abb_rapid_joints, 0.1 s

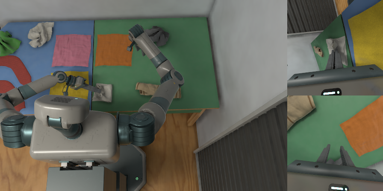R joints 48 26 -48 82 42 -99 -99, 687 -249 923, 10 -10 -99, 71 71 0, 43. L joints 34 39 -71 98 98 -45 -161, 443 29 852, -14 -79 -59, 11 58 -81, 2. Torso joints 875. Base. Camera -133 -239 2357, 34 -1 -94, -2 -100 1
T_ROB_R: MoveAbsJ [47.8,26.5,-48.4,81.8,41.9,-99.0,-99.0], vmax, fine, tool0;
T_ROB_R: g_MoveTo 42.7;
T_ROB_L: MoveAbsJ [34.3,39.5,-71.3,97.6,97.5,-45.3,-161.3], vmax, fine, tool0;
T_ROB_L: g_MoveTo 2.2;
Set_torso [875.3];
Set_base [0.0,0.0,0.0];

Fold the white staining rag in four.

T_ROB_L: MoveAbsJ [33.4,39.3,-70.6,96.1,99.1,-45.4,-164.0], vmax, fine, tool0;
T_ROB_L: g_MoveTo 0.0;
